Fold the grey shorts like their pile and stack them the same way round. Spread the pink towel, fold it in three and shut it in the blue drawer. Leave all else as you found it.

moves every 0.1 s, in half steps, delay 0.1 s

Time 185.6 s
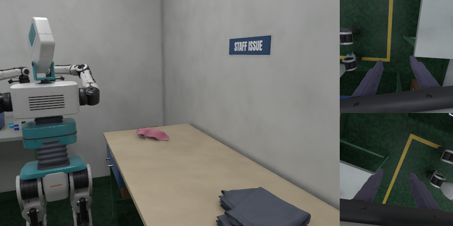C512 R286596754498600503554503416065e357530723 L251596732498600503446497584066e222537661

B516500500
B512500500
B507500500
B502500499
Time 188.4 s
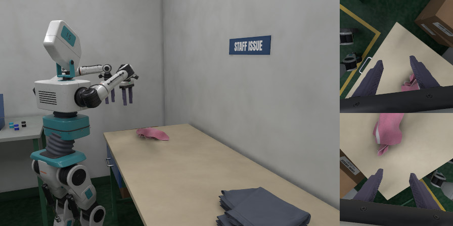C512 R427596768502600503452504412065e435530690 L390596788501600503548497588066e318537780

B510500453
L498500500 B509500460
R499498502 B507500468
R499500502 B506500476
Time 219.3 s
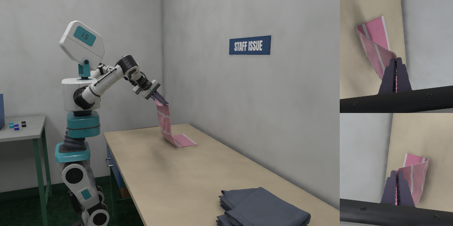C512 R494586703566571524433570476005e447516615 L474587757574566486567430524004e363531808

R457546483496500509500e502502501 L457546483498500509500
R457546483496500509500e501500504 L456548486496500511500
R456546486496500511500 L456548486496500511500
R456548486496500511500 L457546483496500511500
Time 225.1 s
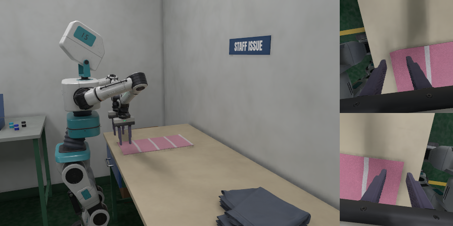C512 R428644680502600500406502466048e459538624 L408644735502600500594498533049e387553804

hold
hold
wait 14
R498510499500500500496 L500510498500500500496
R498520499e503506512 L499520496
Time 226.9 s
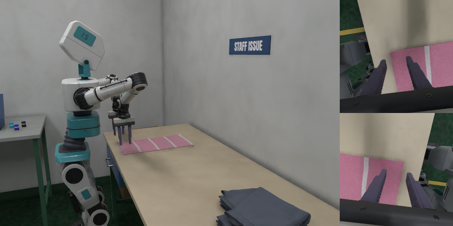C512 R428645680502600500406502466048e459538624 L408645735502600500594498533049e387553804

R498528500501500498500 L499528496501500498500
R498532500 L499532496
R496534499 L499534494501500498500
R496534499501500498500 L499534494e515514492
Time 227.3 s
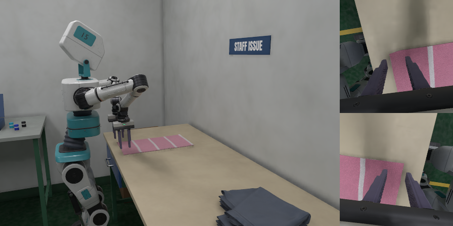C512 R427651679503600501406503466044e460541627 L407651734503600501594497533045e389557802

R496534501 L499532494501500498500
R496532499501500498500 L497532495
R498528500 L497528495500500498500
R498522500500500498500 L499522496
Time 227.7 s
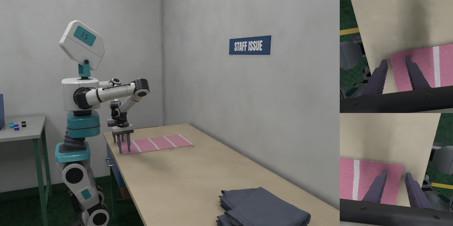C512 R426658679504600502406505466044e461547630 L407658733504600502594495533045e393561800

R498512499 L500512498500500498500
hold
hold
R504506501501500498495 L505506503500500500495
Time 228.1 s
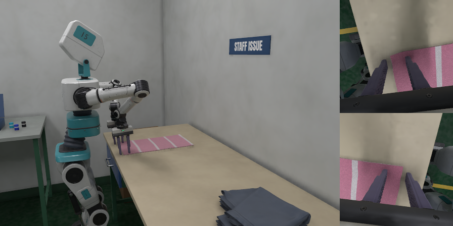C512 R426660679506600502406506467045e461549631 L407660732506600502594494533045e393563800

R511506504 L511506504501500498500
R511506504500500498500
L509506504500500498495
R507506503501500498495
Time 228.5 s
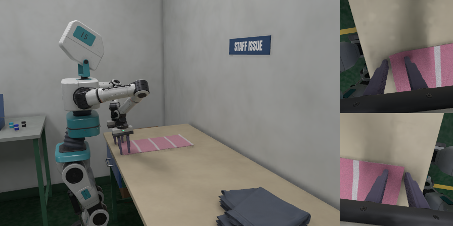C512 R427660680507600502406507466040e461549631 L408660733507600503594493533035e393563799

L503506503501500498496
R504506499500500500496
L500506502
hold
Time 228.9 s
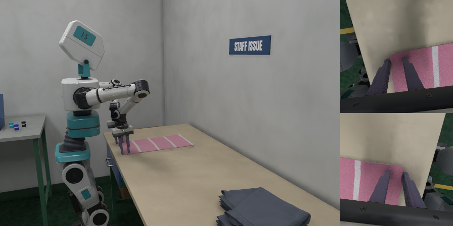C512 R427660680507600503406508467031e461549631 L408660733508600503594491533031e393563799

hold
R509506502501500496495 L507506503501500498495
R513506503502500491500 L511506504503498493500
R509506502501500494495 L511504504501498494495
hold
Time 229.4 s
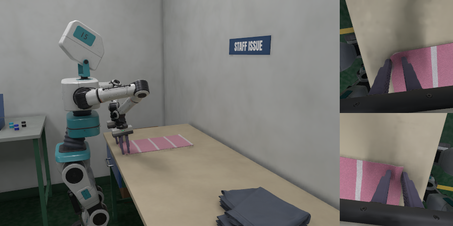C512 R428660680511599504407512466021e461549632 L409660733511599504593488534021e393564799

R506506501500500500497 L505506503502500500497
hold
hold
R509506502500500500495 L507504504500500500495
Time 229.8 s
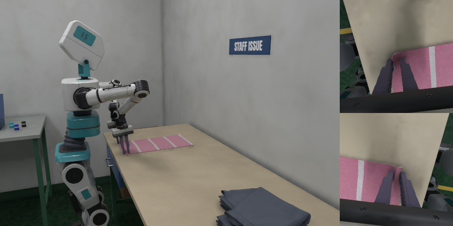C512 R428660680511599504407512466018e461549632 L410660733511599504593488534019e394564799

R513504503 L512504506
R511504502500500500496 L509504504500500500496
hold
R502506500500500500497 L502504501500500500497
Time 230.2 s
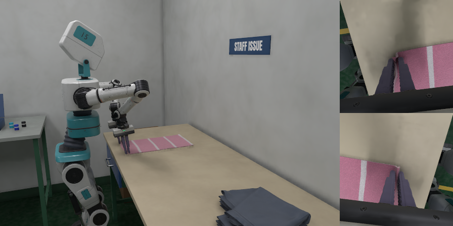C512 R430660681511599504407512466008e461549631 L411660734511599504593488533012e393563799

hold
L502506501500500500497
hold
hold
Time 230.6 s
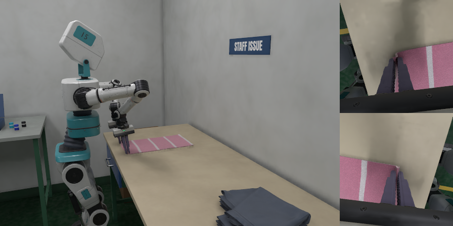C512 R430660681512599505407513466005e461549631 L411660734512599505593487533008e393563799

R500496498 L500496500
R498482499 L498482500499500502497
R498470499e493470497 L498472499
R498462499498500500500 L496464499
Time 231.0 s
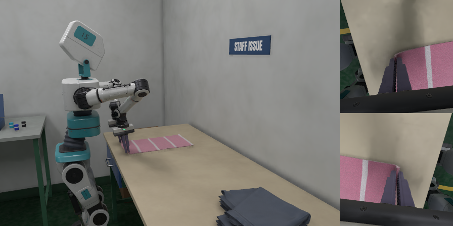C512 R430656681511599505407512466005e461545630 L411656734511599504594488533004e393561800

R496458499499500502500 L496460501
R496458499 L498458500499500502497
R498456499499502502500 L498456499e494464499
R498454499497500503500 L498454499499500504500
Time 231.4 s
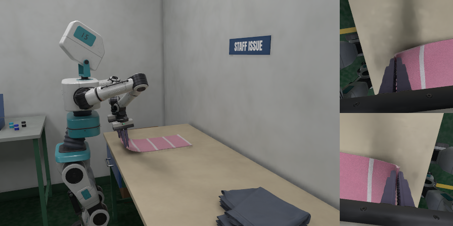C512 R429646681510599504406511467005e459538627 L410647734510599503594489533004e391554801

R500454498499500504500 L498454499499500504505
R500454500499500504500 L498454500499500504500
R500454500497500505500 L500454500499500504500
R500456500497500505500 L500454500497500507500
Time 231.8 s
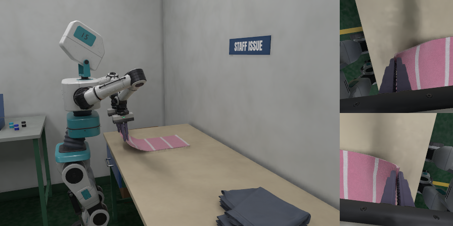C512 R429637680507600503406508466005e457533623 L410637733508600502594492533004e389549802

R500458500497500507500 L500456500497500507500
R500458500498500509500 L500458500497500507500
R500460500497500507500e490482482 L500460500498500509500
R500462500497500507500e491484486 L500464500498500509500
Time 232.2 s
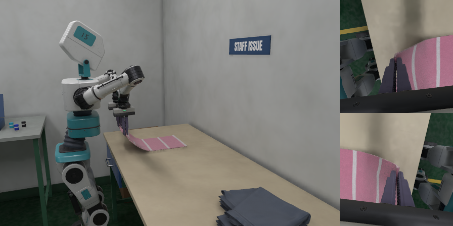C512 R429626680502600501406502466005e454527617 L410626733502600500594498533004e385543803

R500466500496500507500e495490487 L502466501497500507500
R500470500497500507500e495494489 L500470502497500507500
R502480500499500504500 L500480500
R500492500499500502500 L500494500500500502500
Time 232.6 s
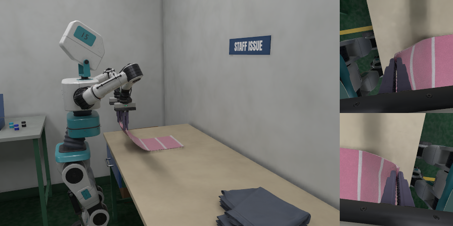C512 R429620680497600499406497466005e453526614 L410620733497600498594503533004e383541803

R500500500 L500500500
hold
hold
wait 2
R500488500 L500488500
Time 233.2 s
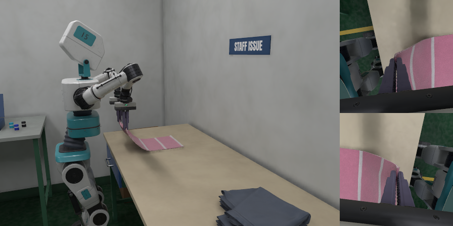C512 R429620680497600499406497466005e453526614 L410620733497600499594503533004e384541803

R498476500 L498476500500500502500
R498470499500500502500 L498470499
R498466499 L498466499
R498464499499500502500 L498464499499498502500
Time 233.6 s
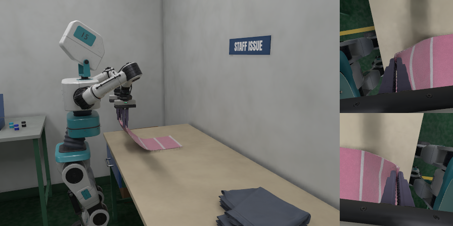C512 R429614680496600499406496466005e452524612 L410614733497600499594504533004e382538803

R498464499 L498464499
R498464500e488482493 L498464500500500502500e491478496
R498464499 L496466499
R496468499 L496468499
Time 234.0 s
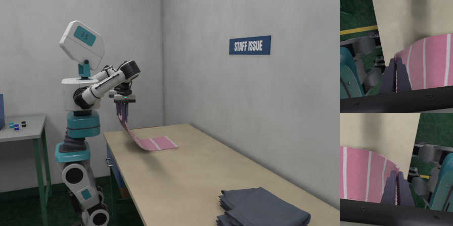C512 R428606680496600498406495466005e449520610 L409606733496600499594505534004e380534802

R498474499499500502500 L498474500
R500486500 L500486500499500502500
R500496500
hold
